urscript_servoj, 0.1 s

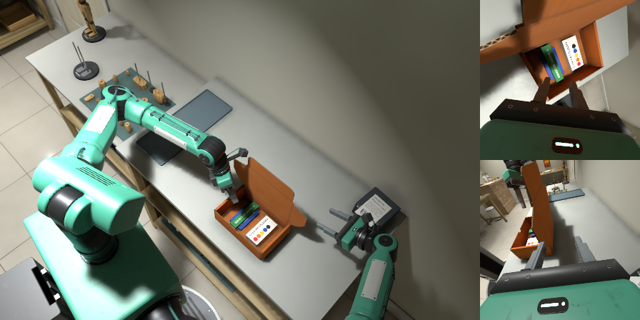R joints 61 38 -73 63 142 -72 -96, 671 -160 167, -15 93 -34, 99 15 -1, 60. L joints 64 48 -82 120 73 -63 45, 490 107 149, 9 -42 -90, -43 -83 35, 40. Torso joints 715. Base. Camera 88 -427 1380, 35 43 -83, 78 -62 0
servoj([1.0623, 0.6636, -1.2667, 1.1054, 2.4856, -1.2620, -1.6680]) # right
rq_move(117) # right
servoj([1.1254, 0.8456, -1.4315, 2.0858, 1.2824, -1.0997, 0.7791]) # left
rq_move(162) # left
set_torso([0.715])
set_base([0.000, 0.000, 0.0000])

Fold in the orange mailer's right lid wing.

servoj([1.0625, 0.6633, -1.2668, 1.1046, 2.4855, -1.2623, -1.6681]) # right
servoj([1.1088, 0.9150, -1.4015, 2.1042, 1.3740, -1.0196, 0.5764]) # left
set_base([0.000, 0.000, 0.0003])
